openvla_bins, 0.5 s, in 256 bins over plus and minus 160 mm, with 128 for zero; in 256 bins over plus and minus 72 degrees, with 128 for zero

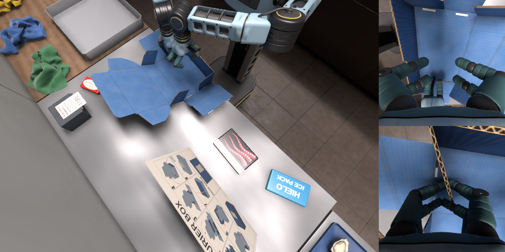R -93 -368 883, 2 31 95, 69 69 -24, 0, tips 18 4 124, 19 17 129, -19 5 120, -19 -6 121. L -22 -283 764, 2 31 95, -75 63 -19, 41, tips 19 29 113, 19 -29 114, -19 -28 112, -19 28 112. Base. Camera 1577, -2 -31 -95

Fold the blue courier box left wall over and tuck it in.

128 128 128 128 128 128 0 128 128 128 128 128 128 128 128 128 128 128 128 148 160 148 128 131 138 169 128 141 142 128 114 142 128 114 143 128 142 143 128 128 128
